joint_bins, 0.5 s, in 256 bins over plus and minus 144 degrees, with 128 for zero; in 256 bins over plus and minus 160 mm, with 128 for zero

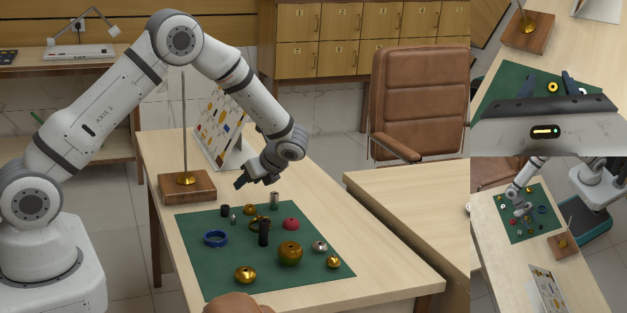R joints 3 42 97 48 66 45, 594 120 93, -14 69 -71, 98 20 -1, 53. Torso joints 381. Camera 20 -939 651, 42 83 -37, 89 -45 1

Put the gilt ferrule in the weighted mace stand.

128 134 126 130 125 124 65 128
